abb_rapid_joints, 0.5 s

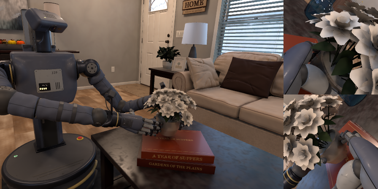R joints 83 -3 -105 70 125 4 54, 534 311 171, -32 93 -17, 94 30 -13, 96, tips 15 -36 106, 20 129 107, 4 130 109, -13 131 104, -31 124 85. L joints 9 35 21 97 79 -52 45, 591 387 160, 49 -85 -19, -85 -51 9, 96, tips 14 7 125, 21 -110 121, 3 -110 124, -13 -107 122, -28 -103 103. Torso joints 295. Camera 1105 -159 484, -76 58 -27, 60 80 4
T_ROB_R: MoveAbsJ [83.2,-3.4,-104.7,69.6,125.3,4.4,53.9], vmax, fine, tool0;
T_ROB_R: g_MoveTo 96.0;
T_ROB_R: Set_thumb [15.1,-36.5,105.9];
T_ROB_R: Set_index [19.8,129.4,106.8];
T_ROB_R: Set_middle [3.8,129.8,108.6];
T_ROB_R: Set_ring [-12.7,131.1,104.2];
T_ROB_R: Set_little [-30.6,123.9,84.9];
T_ROB_L: MoveAbsJ [8.9,34.8,21.1,97.0,79.4,-52.2,44.7], vmax, fine, tool0;
T_ROB_L: g_MoveTo 96.0;
T_ROB_L: Set_thumb [14.4,6.9,124.5];
T_ROB_L: Set_index [20.7,-110.5,121.4];
T_ROB_L: Set_middle [3.3,-109.8,123.6];
T_ROB_L: Set_ring [-12.9,-106.7,121.5];
T_ROB_L: Set_little [-27.9,-103.5,102.7];
Set_torso [295.1];

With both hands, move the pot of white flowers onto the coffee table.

T_ROB_R: MoveAbsJ [95.0,3.4,-119.1,98.3,143.4,25.5,45.1], vmax, fine, tool0;
T_ROB_R: Set_thumb [15.1,-36.4,105.9];
T_ROB_R: Set_index [22.0,126.2,109.2];
T_ROB_R: Set_middle [3.9,129.8,107.7];
T_ROB_R: Set_little [-31.0,124.8,83.5];
T_ROB_L: MoveAbsJ [-9.4,28.8,29.4,119.4,76.3,-51.9,51.8], vmax, fine, tool0;
T_ROB_L: g_MoveTo 87.4;
T_ROB_L: Set_thumb [15.4,-23.5,127.6];
T_ROB_L: Set_index [20.9,-89.8,126.8];
T_ROB_L: Set_middle [3.7,-96.1,125.7];
T_ROB_L: Set_ring [-11.8,-100.4,123.1];
T_ROB_L: Set_little [-27.9,-103.6,103.1];
